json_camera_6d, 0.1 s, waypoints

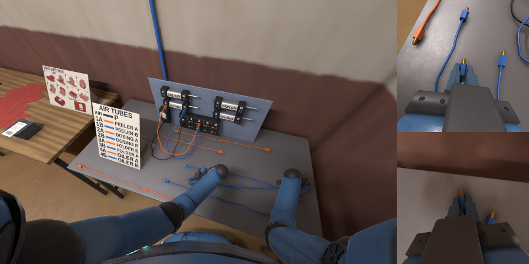R 589 312 862, 64 46 61, 2 78 -62, 16. L -36 283 886, -64 41 65, 13 -78 62, 16. Base. Camera 1638, 0 -62 -78
{"right": {"position": [0.589, 0.312, 0.862], "rotation": [0.764, -0.414, -0.495, 0.022, 0.783, -0.622], "gripper": 0.016}, "left": {"position": [-0.036, 0.283, 0.886], "rotation": [-0.758, -0.480, -0.442, 0.131, -0.776, 0.617], "gripper": 0.016}, "base": [0.000, 0.000, 0.000]}

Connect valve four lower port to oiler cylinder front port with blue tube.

{"right": {"position": [0.586, 0.288, 0.832], "rotation": [0.767, -0.412, -0.493, 0.021, 0.783, -0.621], "gripper": 0.000}, "left": {"position": [-0.036, 0.257, 0.854], "rotation": [-0.759, -0.483, -0.437, 0.132, -0.771, 0.623], "gripper": 0.000}, "base": [0.000, 0.000, 0.000]}
